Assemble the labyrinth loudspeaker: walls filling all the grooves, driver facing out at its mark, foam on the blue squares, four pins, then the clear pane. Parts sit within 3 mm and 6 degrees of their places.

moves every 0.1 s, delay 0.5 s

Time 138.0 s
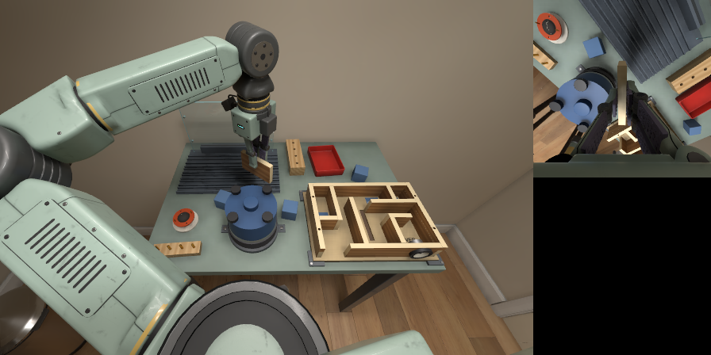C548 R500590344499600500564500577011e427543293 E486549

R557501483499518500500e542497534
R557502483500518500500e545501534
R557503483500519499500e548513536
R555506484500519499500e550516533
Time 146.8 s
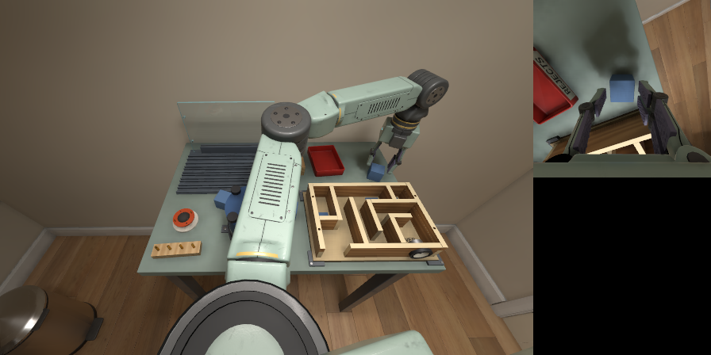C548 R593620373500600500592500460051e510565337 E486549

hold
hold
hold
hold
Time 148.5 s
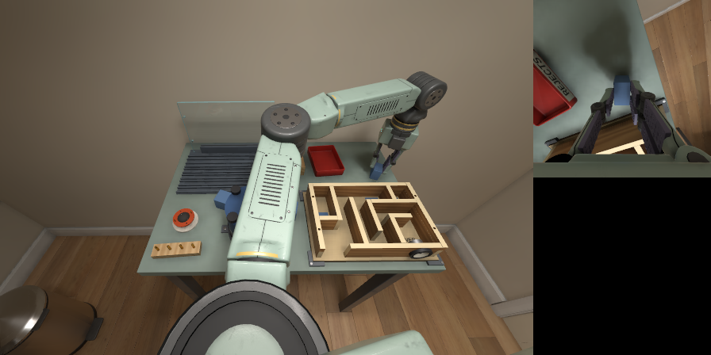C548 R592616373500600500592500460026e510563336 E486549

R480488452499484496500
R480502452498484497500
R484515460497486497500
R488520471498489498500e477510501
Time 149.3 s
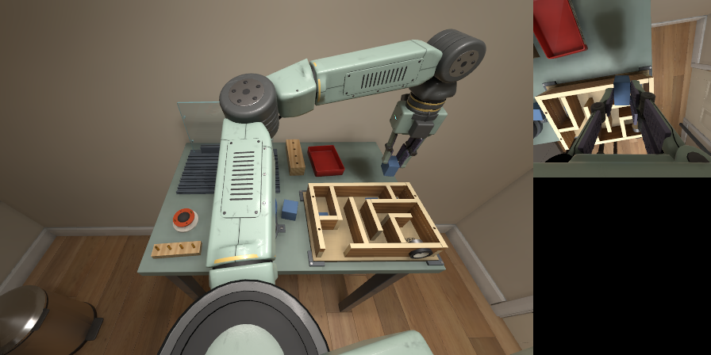C548 R583597347508600501600492495026e489550334 E486549

hold
hold
hold
hold
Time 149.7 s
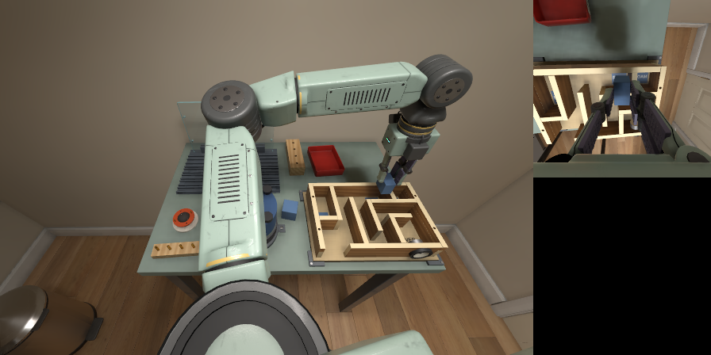C548 R581602343510600500599490502026e486553334 E486549

hold
R499505500
R498512500
R498520500500499500500
R499525500
R500525501
R500521500
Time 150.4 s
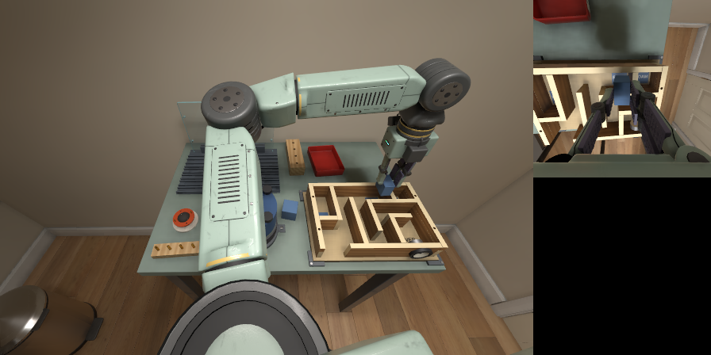C548 R581604343510600500599490502026e485554335 E486549

R501514500
R502509500
R502505500
R501502500500500500510
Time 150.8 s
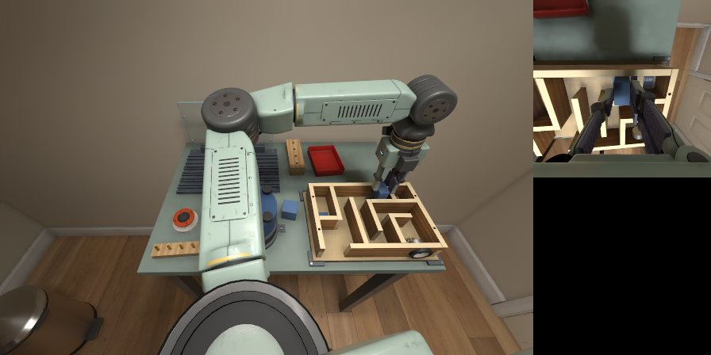C548 R580613343510600500599490503026e485558335 E486549

R500500500
R499499500
R499496500
R499492500
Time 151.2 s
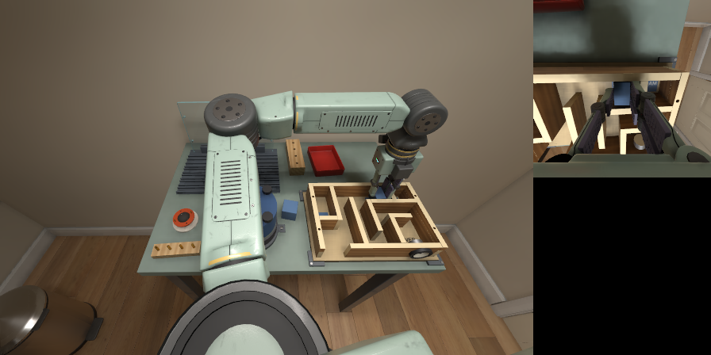C548 R581617343510600500599490503026e485560336 E486549

R499488500500500500492
R499486500
R499490500
R500496500500500500521
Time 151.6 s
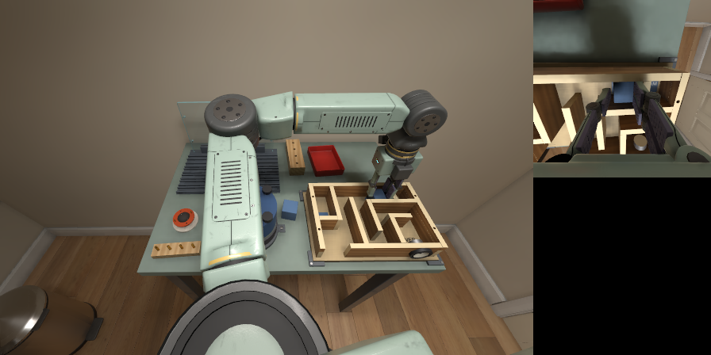C548 R581616343510599500599490503036e485560336 E486549

hold
hold
hold
hold
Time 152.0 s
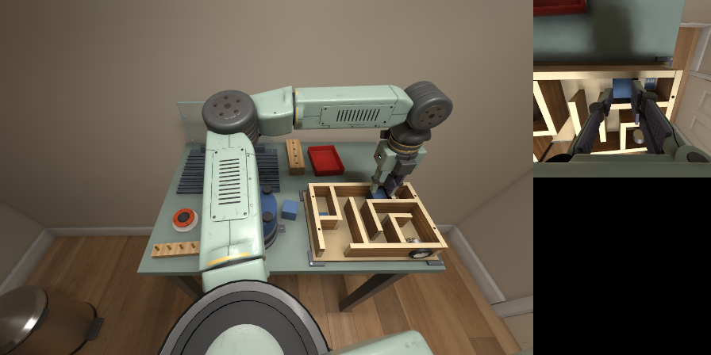C548 R580611343510599500599490503028e484557335 E486549

hold
hold
hold
hold
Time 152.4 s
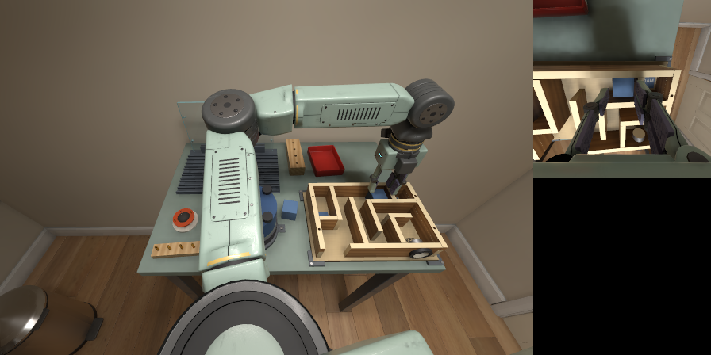C548 R581611343510600500599490503050e485557335 E486549

hold
R499493500
R497486500500501500500
R488475499500503501500
R477469497500504502500
R464468496500504502500e472488491
R455473495500505502500e463493489
R447478494500505502500e457496486
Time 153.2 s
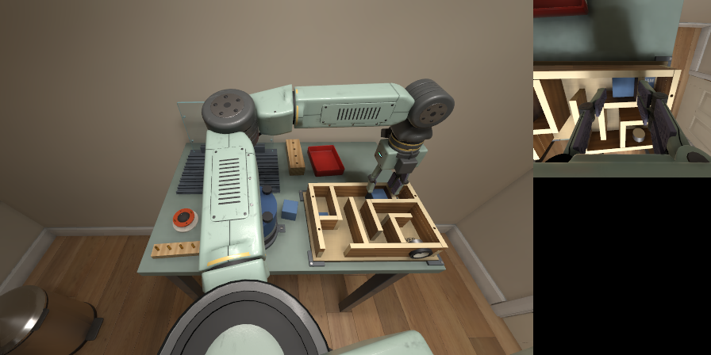C548 R580610343510599500599490503051e484556335 E486549

R445484493500505503500
R442490493500505503500
R443494493500505503500
R442500493500505503500
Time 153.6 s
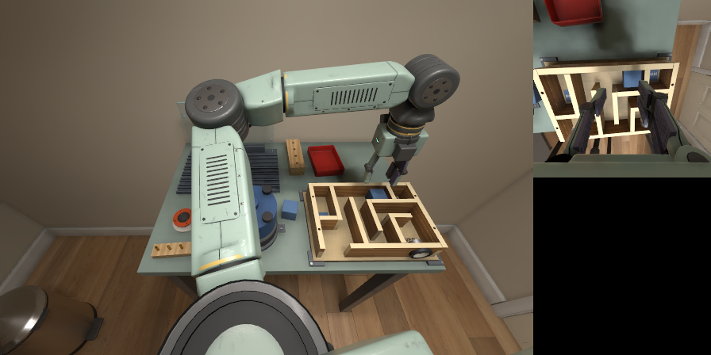C548 R569598341508600500600492497051e473551331 E486549

R443506492499506503500e453499468
R448515493499505503500e456501467
R452524494500505503500
R467532495500504502500
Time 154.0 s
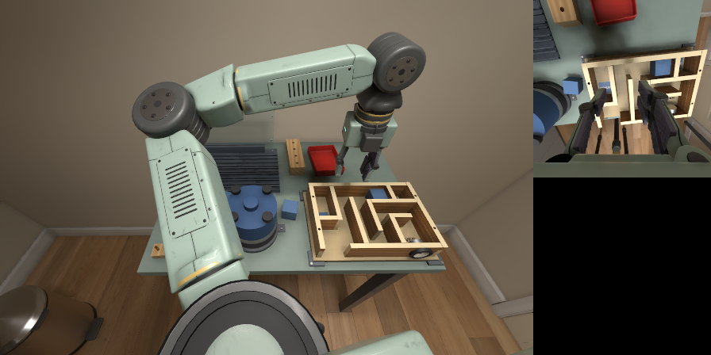C548 R547592338505600501599495490051e454551323 E486549

R481537497500503502500
R493537499
R498533500
R500524500
